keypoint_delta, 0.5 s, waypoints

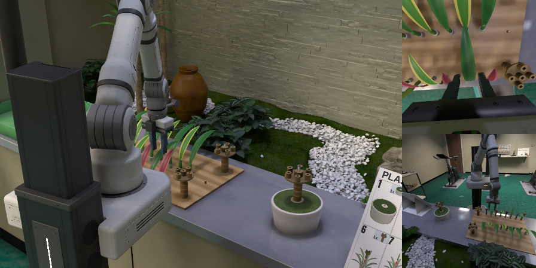R -163 855 1783, 0 100 -1, 78 0 -63, 39. Base. Camera 999, -1 41 91, 100 2 0

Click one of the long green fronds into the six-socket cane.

R500532500500501500500501500 B500500500
